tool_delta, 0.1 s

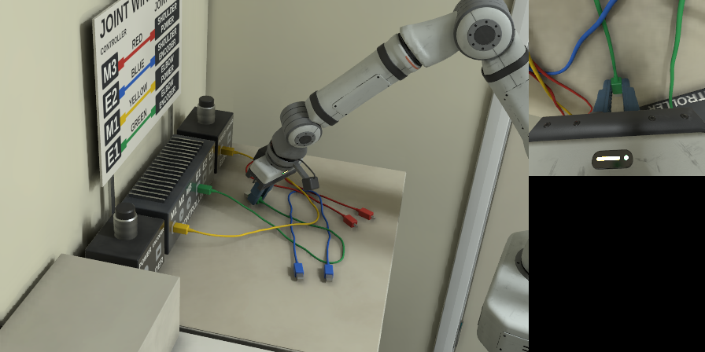R 39 851 1378, -32 91 28, -66 -1 -75, 15. Camera 868, 3 50 86, 100 -6 0

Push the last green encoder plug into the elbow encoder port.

R490496487499500498485
